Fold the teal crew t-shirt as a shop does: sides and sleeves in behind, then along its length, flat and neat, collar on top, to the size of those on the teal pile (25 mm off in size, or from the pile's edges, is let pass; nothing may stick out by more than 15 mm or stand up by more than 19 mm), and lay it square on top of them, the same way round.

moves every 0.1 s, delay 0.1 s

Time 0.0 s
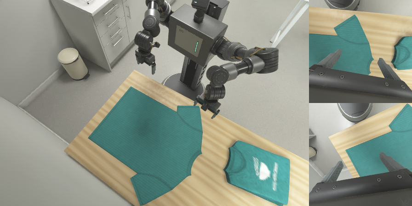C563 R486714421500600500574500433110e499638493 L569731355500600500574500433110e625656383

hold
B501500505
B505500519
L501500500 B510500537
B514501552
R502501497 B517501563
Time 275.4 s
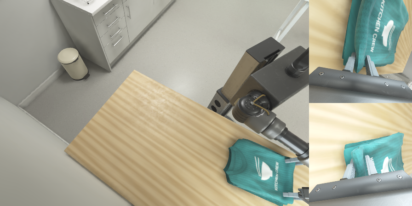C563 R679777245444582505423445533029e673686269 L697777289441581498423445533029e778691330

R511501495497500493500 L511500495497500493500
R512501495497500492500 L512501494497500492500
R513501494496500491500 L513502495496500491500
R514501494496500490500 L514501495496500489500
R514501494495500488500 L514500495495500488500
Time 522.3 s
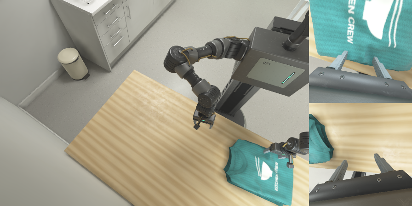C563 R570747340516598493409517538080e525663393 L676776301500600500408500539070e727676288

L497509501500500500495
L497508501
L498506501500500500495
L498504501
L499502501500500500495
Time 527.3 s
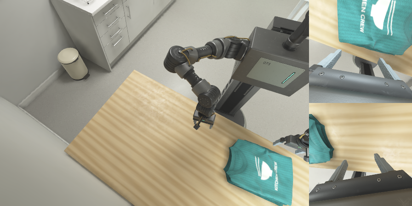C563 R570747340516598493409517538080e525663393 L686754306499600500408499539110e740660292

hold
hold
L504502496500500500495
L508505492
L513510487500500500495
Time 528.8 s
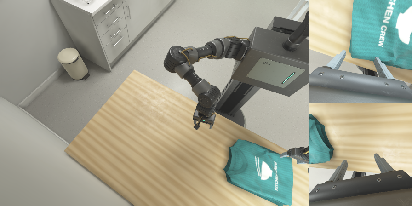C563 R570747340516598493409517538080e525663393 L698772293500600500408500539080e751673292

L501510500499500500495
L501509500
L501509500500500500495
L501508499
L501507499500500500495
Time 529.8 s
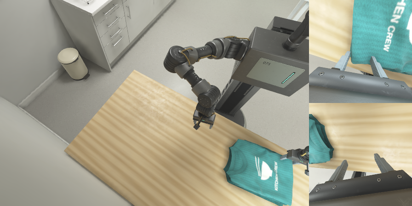C563 R570747340516598493409518538080e525663393 L700778292500600500408500539055e752678292

L504500498500500500495
L503500499
L501500500500500500495
hold
L500500500500500500495
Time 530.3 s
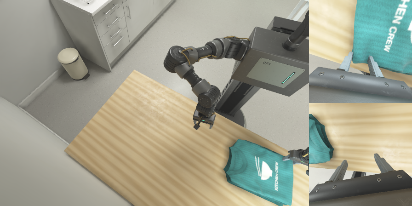C563 R570747340516598493409517538080e525663393 L701779292500600500408500539045e753678292

hold
L500500500500500500495
hold
L500500500500500500495
L500500500500500500509
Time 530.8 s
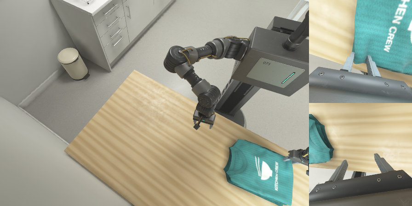C563 R570747340516598493409517538080e525663393 L701779292500600500408500539031e753678292

L501500500
L502500499500500500517
L504500498
L506500498500500500507
L507500498
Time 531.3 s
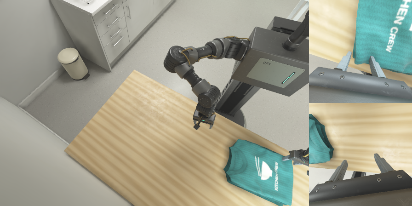C563 R570747340516598493409518538080e525663393 L702779291500600500408500539060e755678292

L507500498500499500504
L506500497
L505500498
L503500499
hold
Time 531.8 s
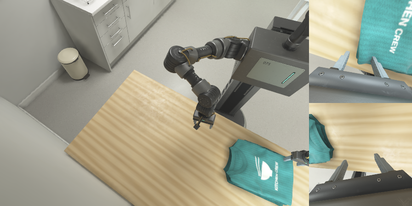C563 R570747340516598493409517538080e525663393 L704779290500600500408500539064e757678293

hold
L500501500
L501503500
hold
L503502499
L503501499
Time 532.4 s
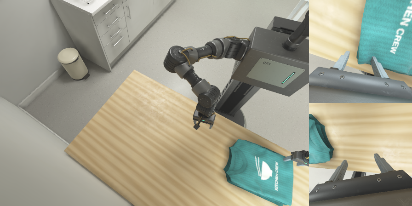C563 R570747340516598493409518538080e525663393 L705779290500600500408499539064e757679293

L504501499
L504500499
L505500499
Le499495500
hold
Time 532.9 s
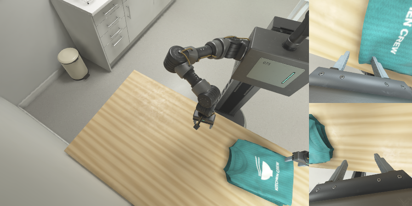C563 R570747340516598493409518538080e525663393 L707779290499600500408499538064e759678294

hold
L500501500
hold
L501499500
L501497500
L500494500
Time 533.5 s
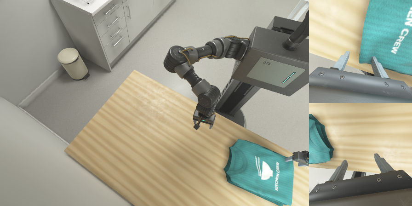C563 R570747340516598493409517538080e525663393 L707779290500600500408499539064e758678294

L500490500
L501486499
L503484499
L507487499
L510492497
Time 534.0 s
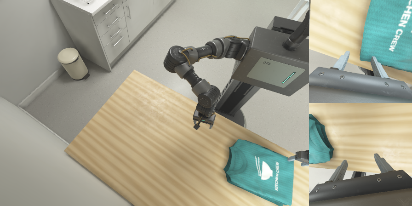C563 R570747340516598493409518538080e525663393 L708773290500600500408500539064e760675295

L511499496
L509505497
L506509499
L504511500
L502512500
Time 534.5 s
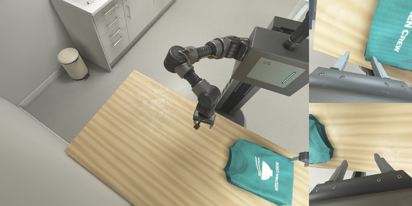C563 R570747340516598493409517538080e525663393 L712774288500600500408500539064e764675296

L502512499
L502511499
L502509499
L501505500
hold
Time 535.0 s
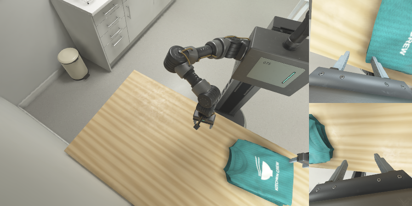C563 R570747340516598493409518538080e525663393 L712779288500600500408499539064e764678296

L501501500
L501498500
L501494500
L500489500
L499483501
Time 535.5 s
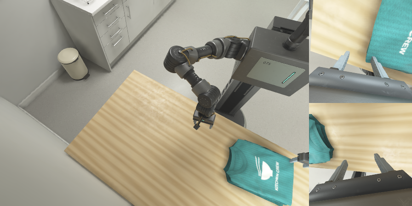C563 R570747340516598493409517538080e525663393 L713777288499600500408499539064e765677296

L497479502
L493477505500501500516
L487475510
L479475515500500500536e483479497
L473475519e475478495
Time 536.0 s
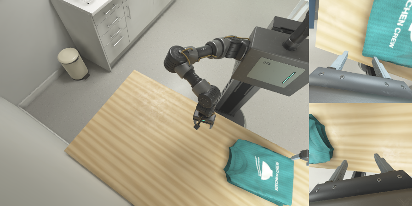C563 R570747340516598493409517538080e525663393 L708766292499600500408499539087e762670296

L470479519500500499523e472482493
L471483517
L475490513
L482494508
L489497505
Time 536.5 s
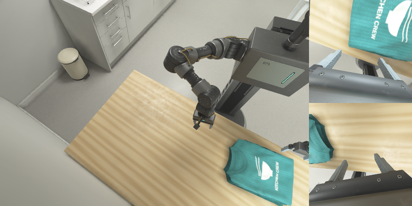C563 R570747340516598493409518538080e525663393 L696759299500600500408500539110e752664294

hold
L499500501
hold
hold
L495499503
L489497506
